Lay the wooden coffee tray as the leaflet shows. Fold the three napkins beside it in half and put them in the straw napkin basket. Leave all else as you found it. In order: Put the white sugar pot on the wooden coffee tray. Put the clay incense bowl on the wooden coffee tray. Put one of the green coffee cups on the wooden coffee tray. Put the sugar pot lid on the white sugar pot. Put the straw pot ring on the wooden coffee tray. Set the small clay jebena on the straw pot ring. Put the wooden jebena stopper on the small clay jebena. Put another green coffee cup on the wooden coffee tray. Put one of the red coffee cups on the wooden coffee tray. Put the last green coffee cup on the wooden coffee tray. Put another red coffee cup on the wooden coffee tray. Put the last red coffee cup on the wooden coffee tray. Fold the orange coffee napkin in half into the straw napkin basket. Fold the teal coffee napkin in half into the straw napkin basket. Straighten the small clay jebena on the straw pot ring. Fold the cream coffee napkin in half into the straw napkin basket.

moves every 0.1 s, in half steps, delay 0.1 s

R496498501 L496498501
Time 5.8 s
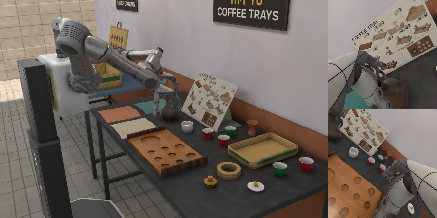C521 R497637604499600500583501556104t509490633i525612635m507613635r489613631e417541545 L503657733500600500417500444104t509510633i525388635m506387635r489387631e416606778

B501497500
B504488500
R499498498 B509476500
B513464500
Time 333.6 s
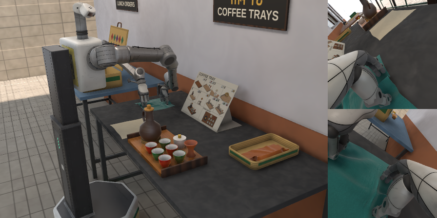C521 R492703820501600498467502594073t511507634i526595635m506595635r489544571e498598729 L452703809499600501466499594055t513485634i525413635m507414635r489456571e381607861

Rt501505500i500492500m500493500 Lt501493500i500507500m500506500
Rt501508500i500490500m500490500 Lt502490500i500510500m500510500
R499500498t502510500i500489500m500488500 Lt500492500i500504500m500504500
Rt502510500i500495500m500495500 Lt502475494i499514498m500512497r500500497
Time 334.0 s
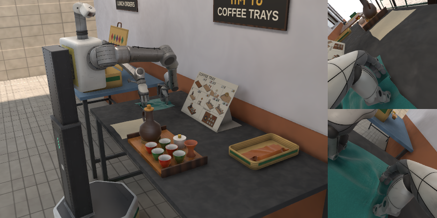C521 R492703820501600498467502594059t512512634i526587635m507588635r489544571e498598729 L452703809499600501466499594042t514477634i526417635m507420635r489456571e381607861

Rt500503500i500495500m500495500 L498502501502502499500t504460485i498523494m499519493
R501500496t500503500m500497500 Lt499505501i500502500m500501501r500500501
Rt500507499i499495500m500496500 Lt497518505i501496502m500495503
Rt502526494i499486498m500488497r500500497 Lt497510505i500498502m500498502r500500501
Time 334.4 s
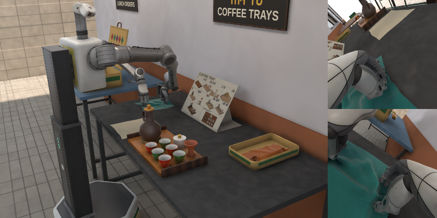C521 R492703820501600498467502594048t513519634i526583636m507582635r489544571e498598729 L452703809500600502467498594011t518458630i525431633m506430633r489456570e381607861

Rt504541486i498477495m499480493 L499500496t498509502i501495502m500496502r500500501
Rt503532489i498480495m499482494r500500497 Li501494501
Rt500511497i499490498m500491499r500500497 L499502496i501492501m501496501
Rt497492505i500499501m501500503r500500497 L499502496i501492502m501496501
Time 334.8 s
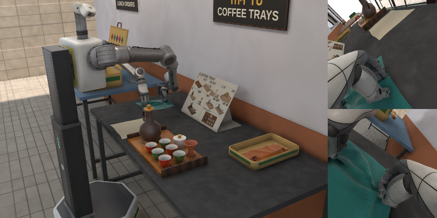C521 R492703820501600498467502594000t520554625i524564632m506562629r489544568e498598729 L452703809500600502467498594028t515473634i525429634m506427635r489456572e381607861

Rt496488506i501501502m501503504r500500497 Li501492502
Rt497489506r500501497 Li501492502m500496501
Rt498492504m500501502r500501497 Li501491502m500496501
Ri500499501r500501497 Li501490502
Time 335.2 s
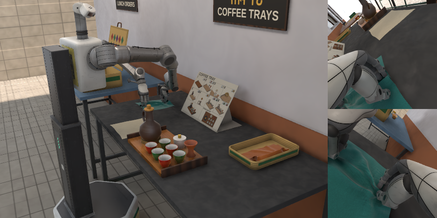C521 R492703820501600498467502594006t517542632i525565634m507565633r489544564e498598729 L452703809500600502467498594032t514474634i525428635m507425635r489456572e381607861

Ri500499501r500501499
Rt499498501r500501501 Li501489501
Rr500500503
Rr500499503 Li501489501
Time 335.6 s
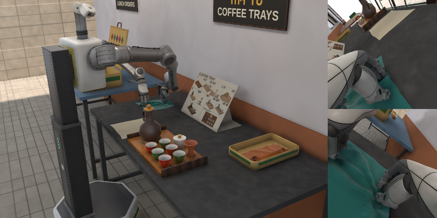C521 R492703820501600498467502594010t517538633i525564635m507565634r489545563e498598729 L452703809500600502467498594034t514474634i525426635m507424635r489456572e381607861

Rt500499500r500499503
Rr500499503
Rt500498500 Lm499499501
R499500498497500499500m500500501r500500502
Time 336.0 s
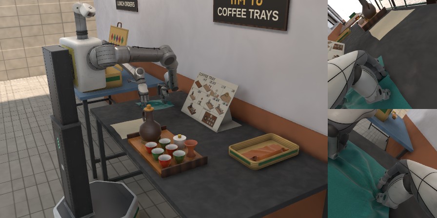C521 R492703820501600498467502594011t516538633i525564635m507565634r489544567e498598729 L452703809500600502467498594035t514474634i525424635m507423635r489456572e381607861

R499500498495498497500
R498500501495498497500i501500500r500500501
R496500501r500500501 Li502493502
R496502506 Lm500500501
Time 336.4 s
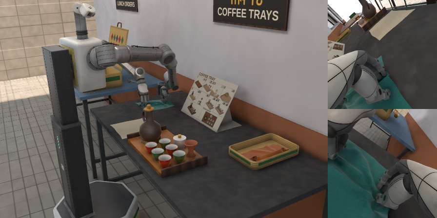C521 R491703821502600495466505594011t516536634i525563635m507564635r489544569e497597732 L452703809500600501467499594035t514475634i525423635m507424635r489456572e381607861

R492502509
R491500511i500503501 Li502493501
R490500514 Lm500499500
R491502516
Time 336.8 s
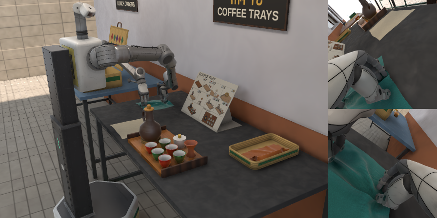C521 R490703823502600495466505594010t516536634i525561634m507563634r489544569e495597734 L452703809500600501467499594034t514475634i526424636m507424636r489456572e381607861

R491502516 Li501493500m500500499
R491500516
R489500516r500499501
R489500516
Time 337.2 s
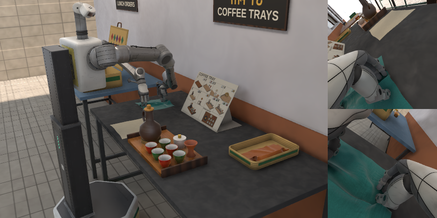C521 R489703827502600495466505594009t516536634i525560634m507562634r489544569e492598737 L452703809500600501467499594035t514475634i526424635m507424635r489456572e381607861

R490502514
R490502514t500498501i501508502m500506501r500500502 Li501494501
R491500511500500500500t499495500i501513502m500511501
R503498495t499491500i501519502m500516501r500500501 L499498498500500500500
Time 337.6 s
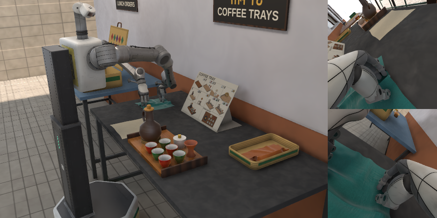C521 R487703830502600495466505594013t516533634i525561634m507564634r489543571e489599740 L452703809500600502467498594035t514475634i526424635m507424635r489456572e381607861

Rt498489500i501523501m500519501
Rt498489500i501525501m500519501 Li500497501
Rt499494500i500521500m500515500
Ri500516500 Li500500501
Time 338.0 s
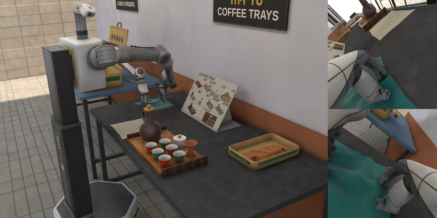C521 R488703829502600495466505594044t514522634i525582634m507583634r489543571e490599739 L452703809500600501467499594036t514475634i526420636m507424635r489456572e381607861

R497502499m501506501
Ri501506501m501502501 Li500501500
Ri501503501m501500501
Ri501501501m500499501 Li499502499
Ri501499501m500497501 Li499502499
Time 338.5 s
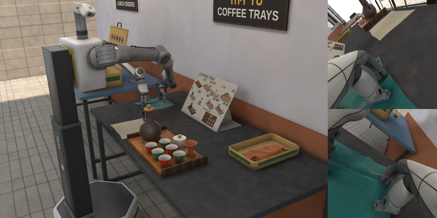C521 R488703829502600496467505594051t514521634i525589635m507588635r489543571e490599739 L452702809500600501467499594036t514475634i526421636m507424635r489456572e381607861

Ri501498501m500497501 Li499503499
Ri501497501m500496501 Li500503499
Ri501496501m500495501
Ri501495500 Li500503500
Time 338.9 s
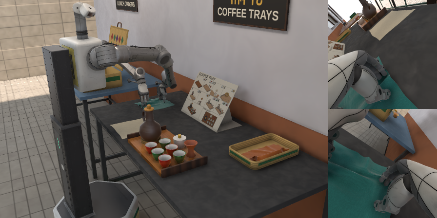C521 R487702830502600496467504594049t514521634i526587636m507585636r489543571e490599739 L452703809500600501467499594035t514475634i526424635m507424635r489456572e381607861

Ri501495500m499495500
R499502492t499494500i500502499m499501500 L501496497t499504500i500497500m500496500
R499496492t499491500i500508500m500506500 L499490498i500495500
R499490492500498500500i499507499m500507499 L499488498500496500500i500494500m500496500
